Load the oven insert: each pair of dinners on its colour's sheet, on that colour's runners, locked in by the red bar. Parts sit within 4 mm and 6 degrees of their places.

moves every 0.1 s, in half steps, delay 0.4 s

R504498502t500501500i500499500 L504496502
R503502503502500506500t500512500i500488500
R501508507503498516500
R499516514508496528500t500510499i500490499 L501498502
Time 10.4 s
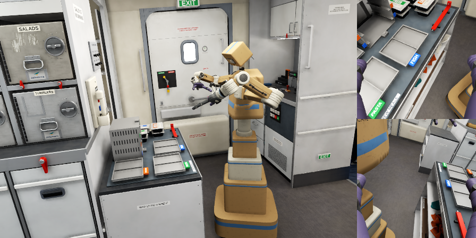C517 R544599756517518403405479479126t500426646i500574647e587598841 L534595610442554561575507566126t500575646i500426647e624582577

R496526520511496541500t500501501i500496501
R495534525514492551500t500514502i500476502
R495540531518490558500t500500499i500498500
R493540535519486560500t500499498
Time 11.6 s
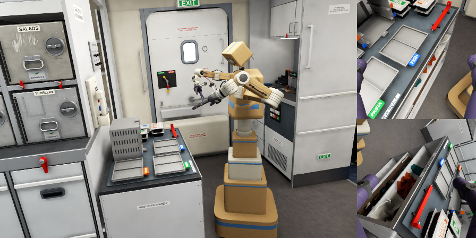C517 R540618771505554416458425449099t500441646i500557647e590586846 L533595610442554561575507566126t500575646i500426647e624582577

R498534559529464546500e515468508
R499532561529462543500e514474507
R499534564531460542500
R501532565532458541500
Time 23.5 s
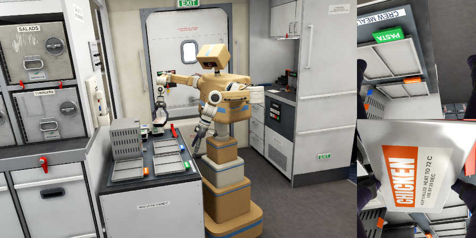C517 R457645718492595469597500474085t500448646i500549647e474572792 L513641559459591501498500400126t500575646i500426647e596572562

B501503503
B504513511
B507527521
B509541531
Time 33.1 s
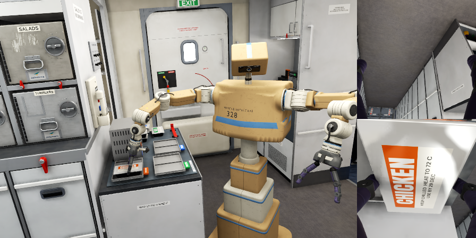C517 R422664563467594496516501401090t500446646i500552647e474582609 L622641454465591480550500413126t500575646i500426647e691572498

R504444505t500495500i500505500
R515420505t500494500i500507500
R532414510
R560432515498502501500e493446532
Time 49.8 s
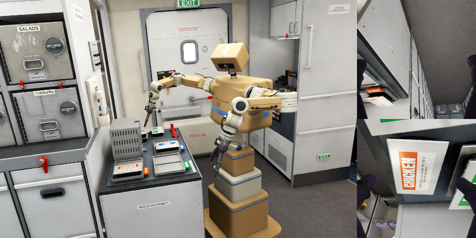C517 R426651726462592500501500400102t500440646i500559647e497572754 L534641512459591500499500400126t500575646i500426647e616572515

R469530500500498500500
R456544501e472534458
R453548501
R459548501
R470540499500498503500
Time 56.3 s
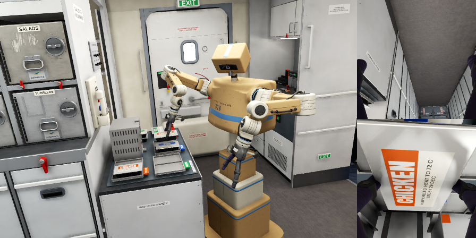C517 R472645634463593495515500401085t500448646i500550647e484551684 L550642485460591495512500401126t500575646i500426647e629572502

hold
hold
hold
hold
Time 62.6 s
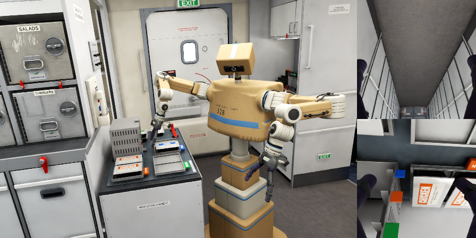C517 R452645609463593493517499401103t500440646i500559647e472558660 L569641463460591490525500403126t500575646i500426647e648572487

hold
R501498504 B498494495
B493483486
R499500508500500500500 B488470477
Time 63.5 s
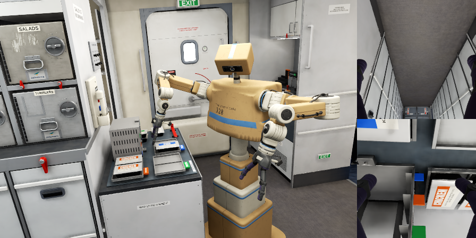C517 R452645621463593496513501401103t500440646i500559647e472557674 L562642469460591492521500402126t500575646i500426647e641572492

B480453462
B483459467
B487469475
B493482486
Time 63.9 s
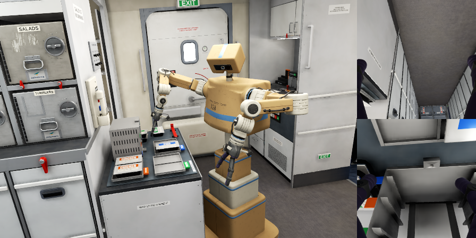C517 R447645661463593500501500400103t500440646i500559647e474557709 L539641497459591496509500400126t500575646i500426647e620572509

hold
hold
hold
hold
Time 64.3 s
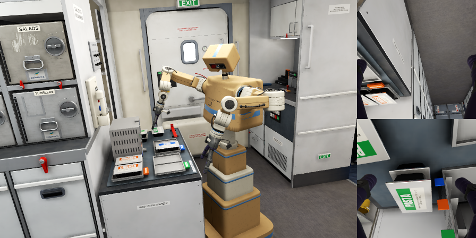C517 R447645693463593503492500400103t500440646i500559647e478557737 L522641521459591500500500400126t500575646i500426647e605572524

hold
hold
hold
hold
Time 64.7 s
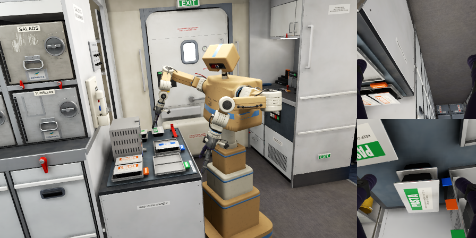C517 R447645694463593504491501400103t500440646i500559647e479557740 L521642522459591501499500400126t500575646i500426647e604572526

R475498511500494500500
R447498521500486500500
R422498532500480500500
R414498534500476500500
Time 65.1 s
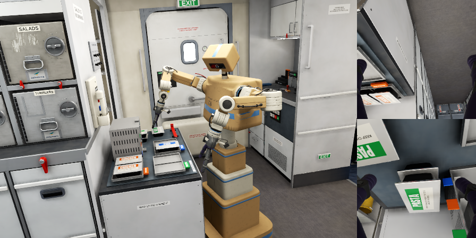C517 R447645695463593504491500400103t500440646i500559647e479557740 L521641522459591500499500400126t500575646i500426647e604572526

R423496529498478501500
R444496521498484501500
R472496513
hold
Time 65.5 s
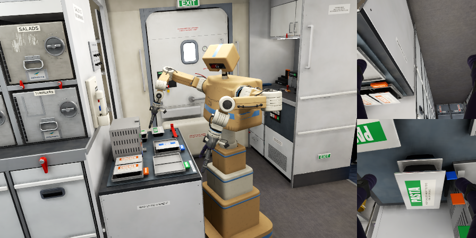C517 R438645698463593501499501400103t500440646i500559647e479559744 L521641522459591500499500400126t500575646i500426647e604572526

hold
hold
hold
R501498502
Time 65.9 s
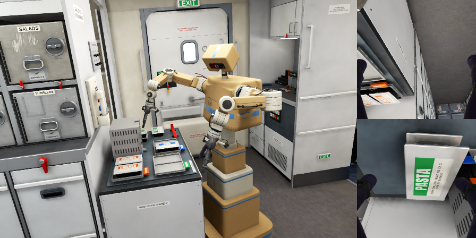C517 R425645703464593496511500401103t500440646i500559647e479562748 L521641522459591500499500400126t500575646i500426647e604572526

R491498492
R469498476
R453506464
R446520459
R456536467
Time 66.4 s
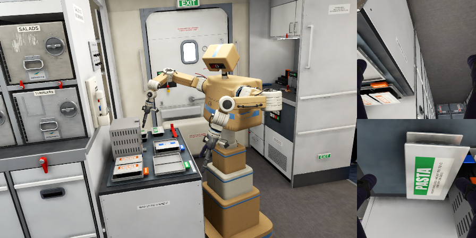C517 R425645703463593496511500401103t500440646i500559647e479562748 L521641522459591500499500400126t500575646i500426647e604572526

R479548478
R498550494i500503499
R503542503i500501499
R504528505
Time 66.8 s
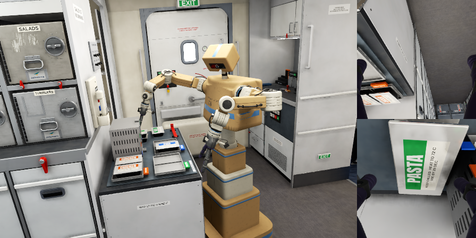C517 R416647697464593497511501401100t500440646i500556648e476564738 L521641522459591500499500400126t500575646i500426647e604572526

hold
R503500503
hold
Rt500512500i500487500
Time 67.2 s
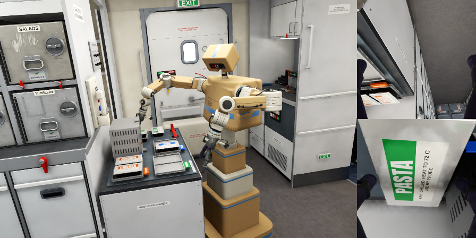C517 R413657694464593496511500401103t500440646i500559647e474571733 L521641522459591500499500400126t500575646i500426647e604572526

hold
Rt500510500i500487500
Rt500497500i500497500
Rt500501501i500491501
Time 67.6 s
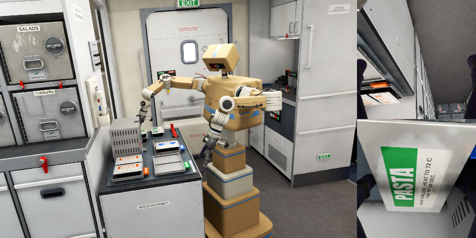C517 R413659694463593496511500401102t500440646i500559646e474572733 L521641522459591500499500400126t500575646i500426647e604572526

Rt500507500i500484500
Rt500510500
Rt500515500i500482499
Ri500481499
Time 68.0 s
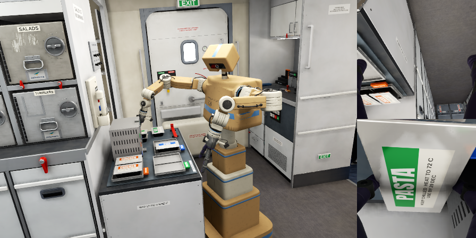C517 R413659694463593496511500401088t500446646i500551646e474572733 L521641522459591500499500400126t500575646i500426647e604572526

Rt500514500
hold
R501484502
R501458502
R512436514
R528426536
R546442560
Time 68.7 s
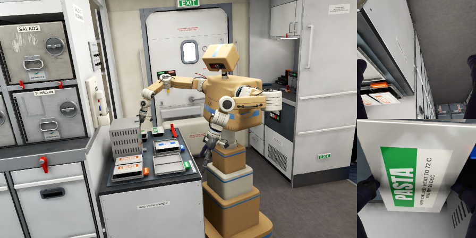C517 R413659694463593496511500401084t500447646i500548647e474572733 L521641522459591500499500400126t500575646i500426647e604572526

R561470574
R577490571
R591496554
R600496525
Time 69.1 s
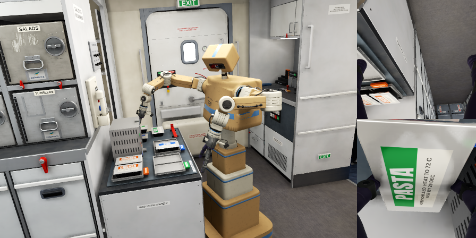C517 R416648697463593496511500401084t500447646i500549647e476566739 L521641522459591500499500400126t500575646i500426647e604572526

R604498498e514490520
R593498486
R574498484
R546496489
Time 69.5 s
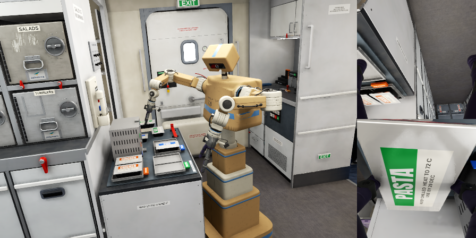C517 R431645710463593496511500401084t500447646i500548647e482565757 L521641523459591500499500400126t500575646i500426647e604572526

hold
hold
hold
R504498502 B499502503
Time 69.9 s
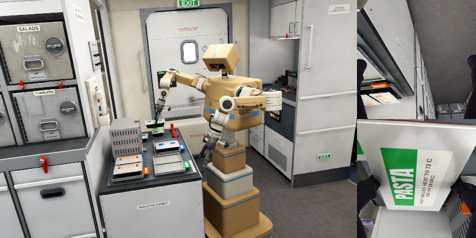C517 R449645709463593496511500401084t500447646i500549647e485563760 L521641522459591500499500400126t500575646i500426647e604572526

B498509513
B495519528
B492528542
B489537555
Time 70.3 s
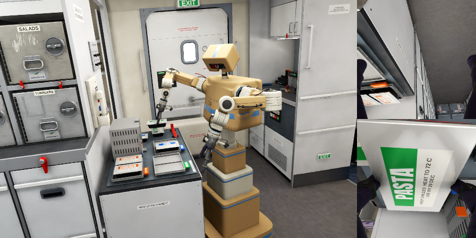C517 R451645708463593496511500401084t500447646i500549647e484562760 L521641522459591500499500400126t500575646i500426647e604572526

R506492498 B487543564
B485547571
B484549574
B484550575
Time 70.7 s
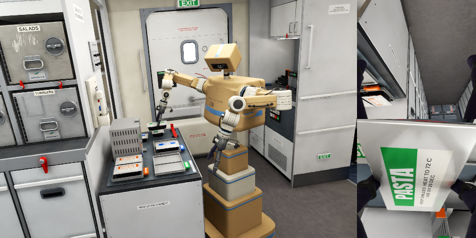C517 R453645693464593493518500402084t500447646i500549647e482562747 L536641513459591497506500400126t500575646i500426647e619572522

B485548571
B487544565
B489538557
B491529544
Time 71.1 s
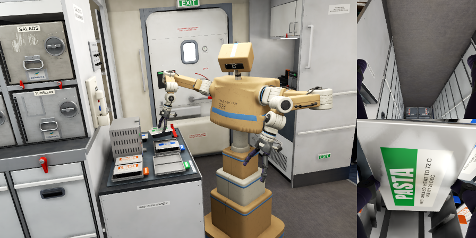C517 R464645653466593486537500407084t500447646i500549647e482562712 L582641493461591489526500403126t500575646i500426647e660572519

B494521532
B497510515
hold
hold
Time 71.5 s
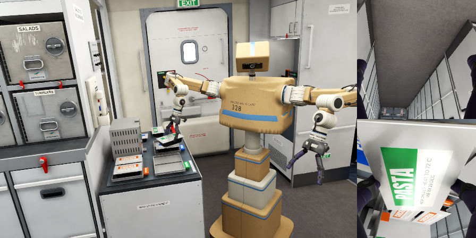C517 R482644616469593480554501416084t500447646i500549647e488562678 L628641482463591482544500410126t500575646i500426647e700572523

hold
hold
R499494480500508500500 L504498502
R491496458500516500500
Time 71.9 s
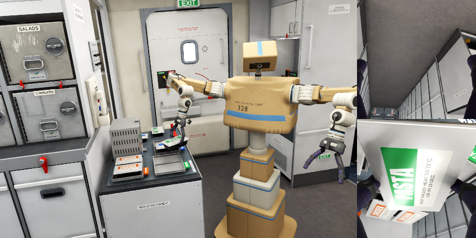C517 R488645607470593479559500419084t500448646i500549647e491563669 L642641481464591480549500413126t500575646i500426647e711572525

R484496438500524500500
R480494428498530501500
R479494420498532501500
R481494419498532501500
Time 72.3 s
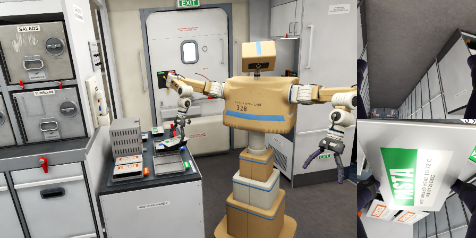C517 R488645606470593479558500418084t500447646i500549647e491562667 L642641481464591480549500413126t500575646i500426647e711572525

R481494419498532501500
R482494423498530501500e550498405
R485494439498524501500e550494420
R488494458498516501500e540500442
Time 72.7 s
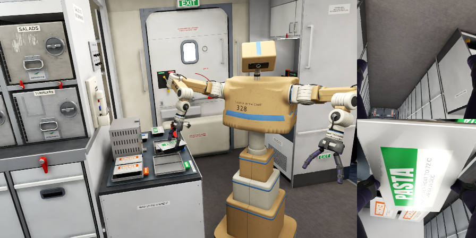C517 R483645591466593486540501408084t500447646i500549647e494561649 L641641481465591480549500413126t500575646i500426647e711572525

R493494480498510501500
hold
R500496506498500501500
hold
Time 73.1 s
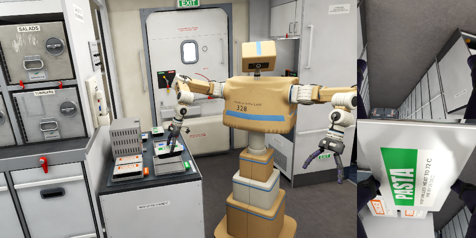C517 R479645575464593494520501402084t500448646i500549647e503561630 L641641481464591480549500413126t500575646i500426647e711572525

hold
R503518503
R503542503500500503500
R504560505
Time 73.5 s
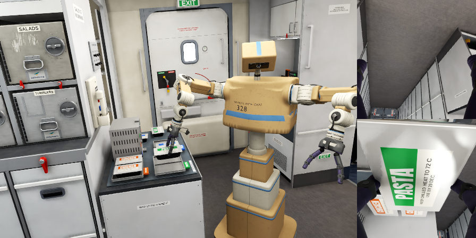C517 R478644572463593495516500401084t500448646i500549647e506561627 L641641481464591480549500413126t500575646i500426647e711572525

R505562503
R505554503498498501500
R503544503
R501530504
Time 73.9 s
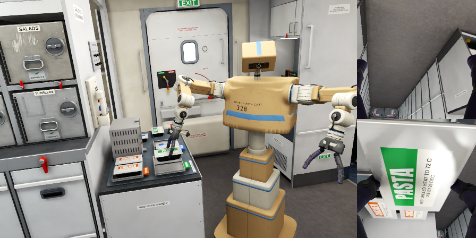C517 R479649572463593494516501401084t500448646i500549647e505564626 L642641481464591480549500413126t500575646i500426647e711572525

R500518503500500500500t500510500i500486499
R500508503t500503500i500495500
Rt500499500i500501500
Rt500497500i500503500
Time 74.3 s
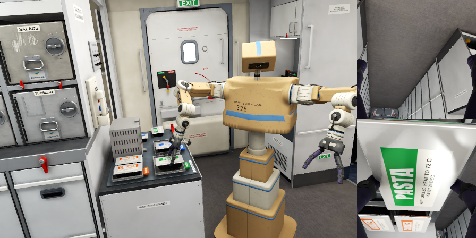C517 R479661572462592494517500401084t500448646i500549647e505571624 L641641481464591480549500413126t500575646i500426647e711572525

hold
hold
Rt500501500i500502500
hold
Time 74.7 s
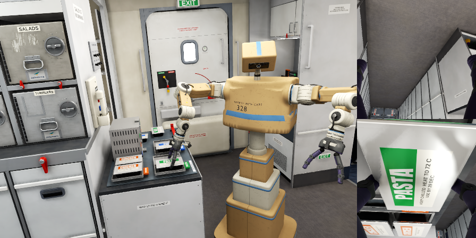C517 R479664572462592494517501401089t500445646i500550647e505573623 L642641481464591480549500413126t500575646i500426647e711572525

Rt500502500
Rt500501500
hold
R501494504t500501500
R501474504
R501450504
R504428505500496500500e506450510
R509418508500490500500t500494500i500506500e504444517
R520430514500482500500i500507500
R531454521502472499500
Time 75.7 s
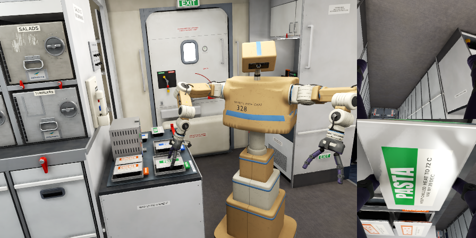C517 R480662572462592494517501401091t500445646i500553647e505572624 L641641481464591480549500413126t500575646i500426647e711572525

R534478524502468499500
R534490524500466497500
R532496522500466497500
R534498521500468497500
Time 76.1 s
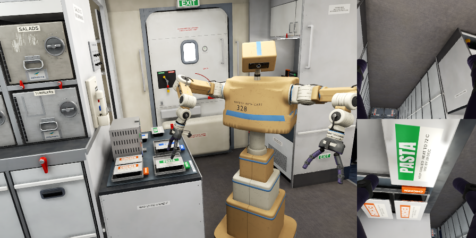C517 R482648573462592491524500403099t500441646i500557647e504561629 L642641481464591480549500413126t500575646i500426647e711572525

R528498518500474497500
R520498514502480499500
R511498509
hold
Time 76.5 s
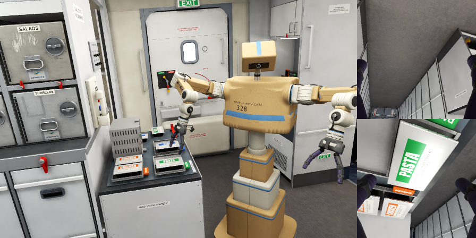C517 R489645577466593483547500412103t500440646i500559647e500558637 L641641481464591480549500413126t500575646i500426647e711572525

hold
hold
B500497498
B500489489
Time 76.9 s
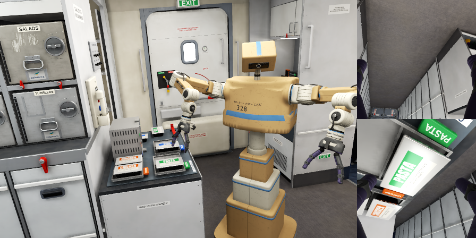C517 R494645580470593478559501419103t500440646i500559647e499558641 L641641481464591480549500413126t500575646i500426647e711572525

B500478477
B499465464
B498453453
B498445445
B498439438
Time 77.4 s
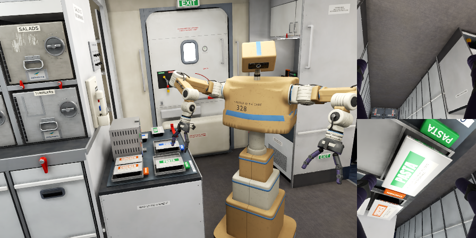C517 R492645582469593479558501419103t500440646i500559647e497558643 L639642482464591481548500412126t500575646i500426647e709572525

B497435433
B497434432
B497434432
B497436434
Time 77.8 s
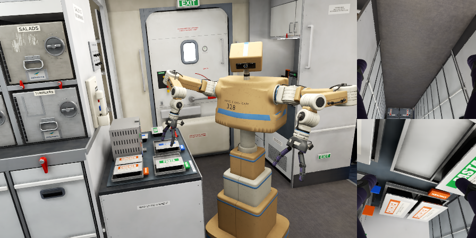C517 R472645611467593483547500412103t500440646i500559647e485558671 L604641493462591485536500407126t500575646i500426647e680572526

B497441440
B498450450
B499460460
B499471470
